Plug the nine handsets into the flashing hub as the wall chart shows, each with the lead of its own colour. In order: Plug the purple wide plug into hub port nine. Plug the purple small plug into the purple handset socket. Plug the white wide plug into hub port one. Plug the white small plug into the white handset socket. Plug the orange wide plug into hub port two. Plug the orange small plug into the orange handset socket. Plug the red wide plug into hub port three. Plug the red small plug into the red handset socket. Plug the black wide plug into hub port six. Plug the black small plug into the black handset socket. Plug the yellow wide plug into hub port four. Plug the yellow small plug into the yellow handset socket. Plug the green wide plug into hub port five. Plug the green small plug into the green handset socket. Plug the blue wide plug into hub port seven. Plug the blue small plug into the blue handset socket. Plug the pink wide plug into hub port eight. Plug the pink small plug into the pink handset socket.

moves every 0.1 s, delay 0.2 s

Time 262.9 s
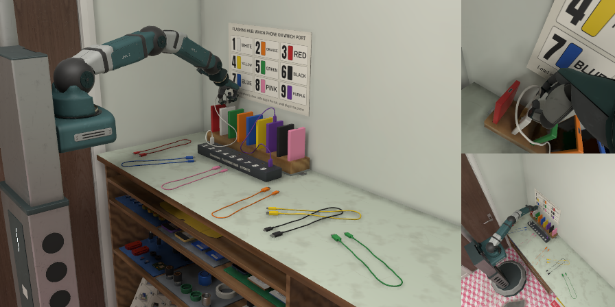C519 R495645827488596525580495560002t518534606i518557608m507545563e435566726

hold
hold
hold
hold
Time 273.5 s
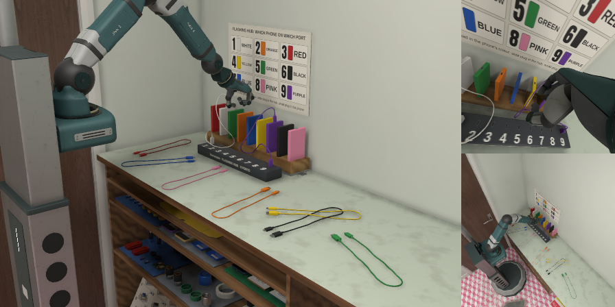C519 R507634762495595532595495529013t518527606i517567608m506543574e435524696

R512516448501510500500
R513517448501511500500
R513517449501511501500
R512516449501511501500
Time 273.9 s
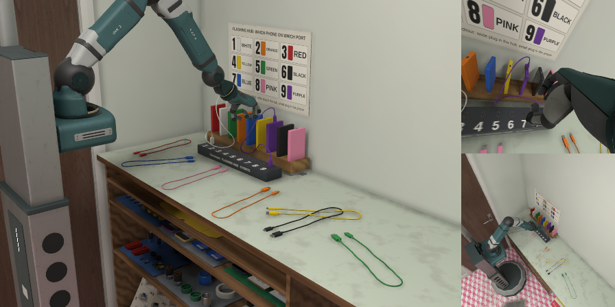C519 R513642738500594535599495512013t518527606i517567608m506543574e440524687

R512516448501511500500
R512516448501512500500
R512517448501512500500
R512520449501511500500
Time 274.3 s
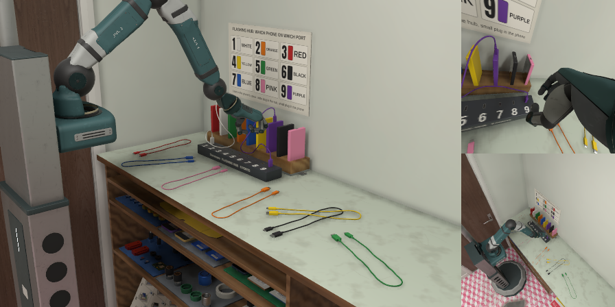C519 R518649717505593536600496495013t518527606i517567608m506543574e446526680

R511525452501511500500
R510533459501509500500
R508540466501508500500
R506542474501506500500
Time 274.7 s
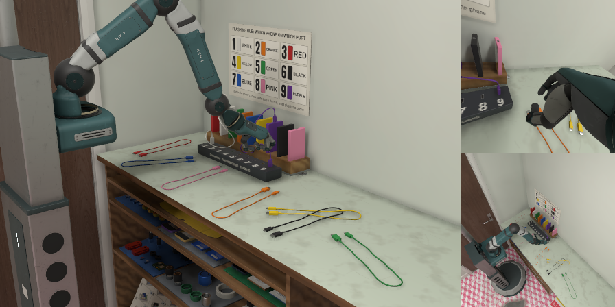C519 R523660698511592537598497479013t518527606i517567608m506543574e454533673

R504539480500504499500
R503532485500503499500
R502525488500503500500
R502514493
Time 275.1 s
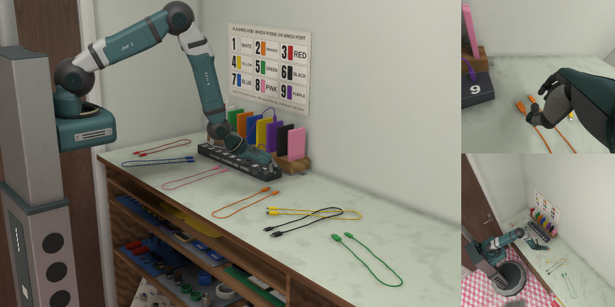C519 R525675690513592536596497473013t518527606i517567608m506543574e462543671

R501504497
hold
hold
R502507510501499499500
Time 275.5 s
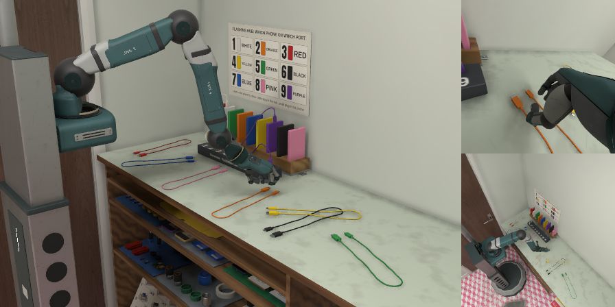C519 R526680688514592536596497471013t518527606i517567608m506543574e465549670

R504514519503499499500
R505517521503499499500
R504515518503499499500
R502513512
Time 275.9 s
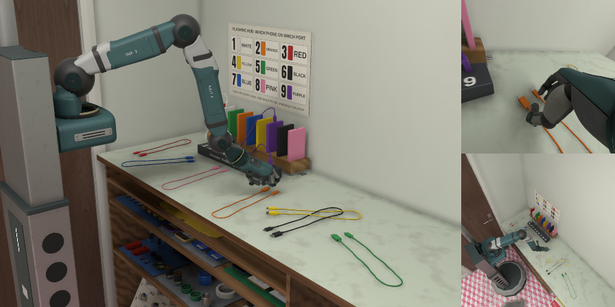C519 R527684693515591539596497472013t518527606i517567608m506543574e466553672

R501511506
R500509502
R500508500
R499506500
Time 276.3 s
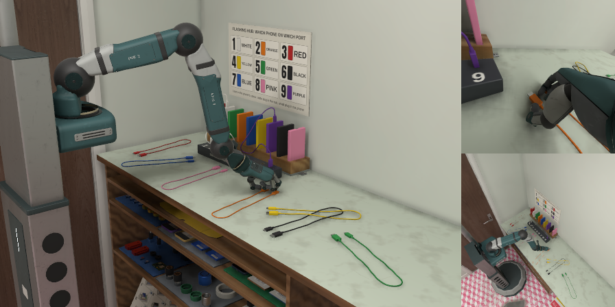C519 R528689697515590541596496473013t518527606i517567607m506543574e468560675

Rt500505500i500496501
hold
hold
Ri500495500
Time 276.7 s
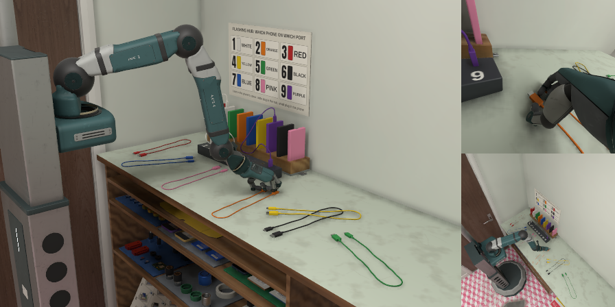C519 R528690697516590541596495473010t518529606i518565607m506543574e468561675

Ri500498500
Rt500499499i500499499
Rt500501499i500499499m500500497
R498503501
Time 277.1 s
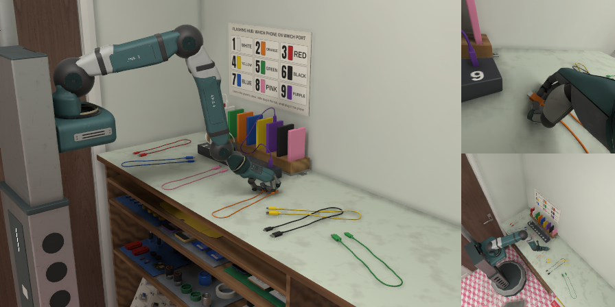C519 R528690697516590541596495473006t518532606i519562607m506543574e468561675

R498500501t500503499i499497500m500500497
R499498501i500497500m500500497
R500497501m500500497
R500497501m500500497
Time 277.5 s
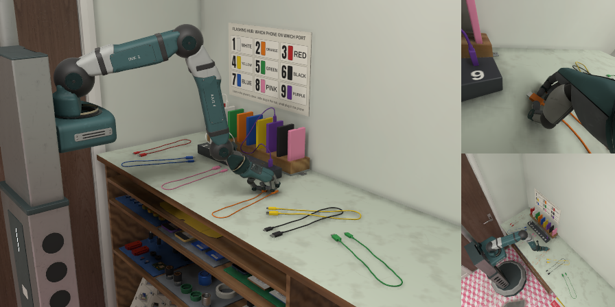C519 R528689697515590541596496473005t517532606i518561607m506544571e468560675

Rt500501500i500498500m500500497
hold
Rm500501500
R500498500t500502500i500497499m500500501
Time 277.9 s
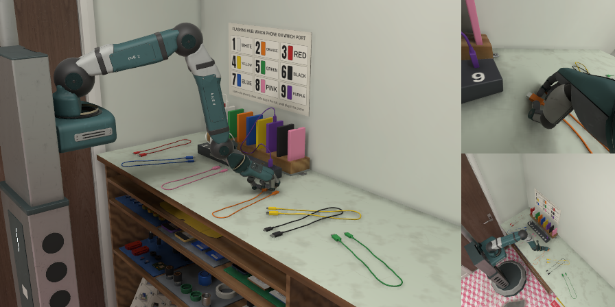C519 R528689697515590541596496473004t517533606i518561608m506544567e467559675

R499485500
R499470500t501502499
R497459500499499500500t501503499i501497499
R495455500498498500500m500500499
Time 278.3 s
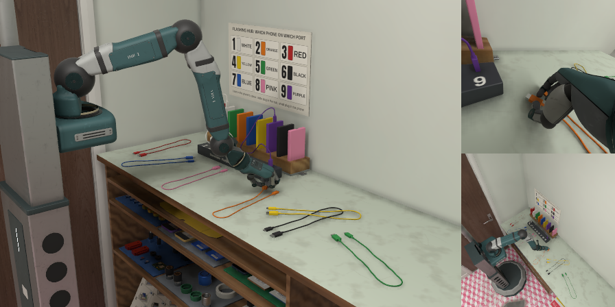C519 R528684697515590541596496473004t517533607i518560608m506544567e467557675

R493453500496496500500t500503499
R490457500495494501500i500496498
R484474500492491501500t500504498m500501498
R479495499489488501500t500505498
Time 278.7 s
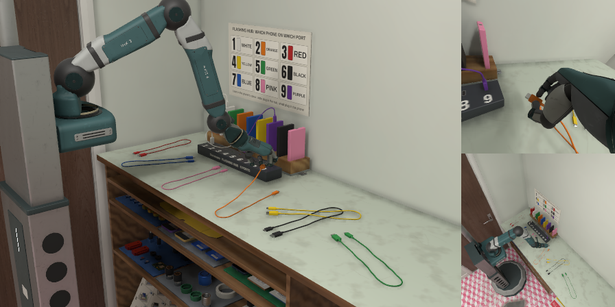C519 R525665697514592538597495477004t518533607i519559608m506544567e459540673

R477512499488487500500t500504498m500501498
R476521499489487500500t500503499i500498499
R476525499489487501500t500503498m500500501
R476525499489486501500
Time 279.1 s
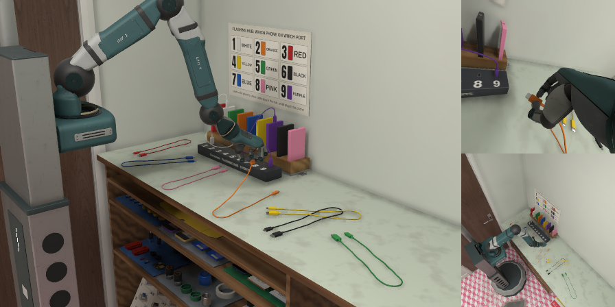C519 R515666695508597523600493497004t518533607i518559608m506545565e455534674

R476526499489486501500
R477526499490486500500
R479529501491487500500
R481530504493489500500
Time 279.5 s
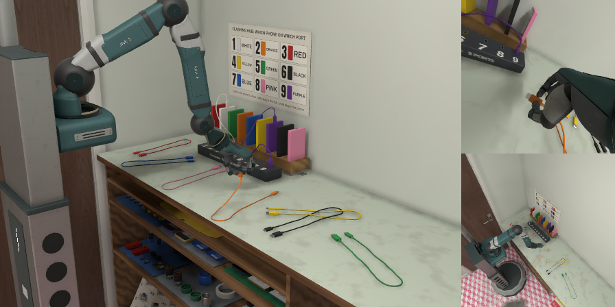C519 R504677694504600508598495519004t518533606i518560608m506545566e458540676

R486523512496491500500
R489514520499493500500
R490508522500494500500
R491505521500495500500
